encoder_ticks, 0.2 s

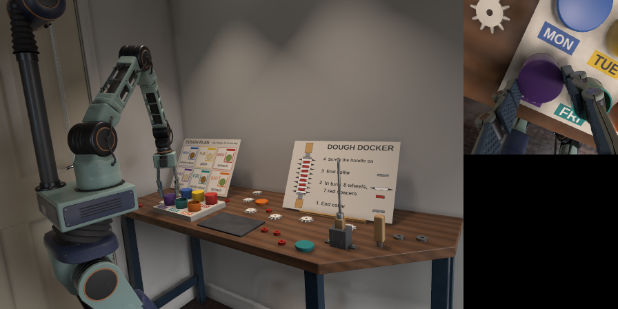R joints -24 39 12 113 -15 30 -4, 406 248 81, 0 0 -100, 77 -64 0, 56. Torso joints 392. Base. Camera -298 -1020 472, 65 74 -17, 74 -66 -8
1777,2486,2181,3333,1880,2386,2001,56,392,0,0,2048

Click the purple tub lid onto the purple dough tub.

1776,2491,2179,3332,1879,2382,2002,69,392,0,0,2048
